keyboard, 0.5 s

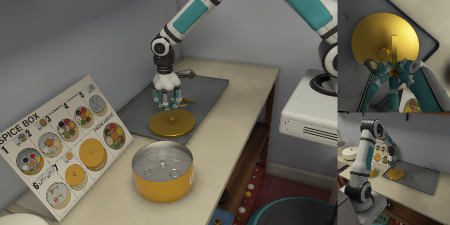R -51 596 999, 0 100 3, -72 2 -69, 15, tips 0 -16 147, 16 -4 147, 10 13 147, -9 12 147, -14 -5 146. Base. Camera 708, -5 53 85, 100 9 0

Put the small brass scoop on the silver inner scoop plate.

> a18 r11 s94 i1 q20 x15 index -1 0 -1 ring 0 1 1 little 0 1 0
